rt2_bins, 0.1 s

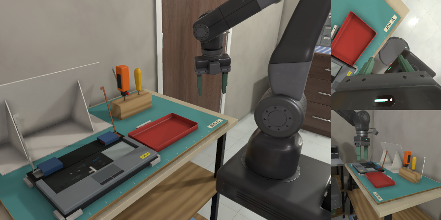R 304 -47 1010, 0 -12 -99, -73 -68 9, 70. Base. Camera -119 666 1325, 60 -67 -43, -75 -67 -1

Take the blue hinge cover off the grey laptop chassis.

0 138 144 129 127 127 119 93 128 128 128
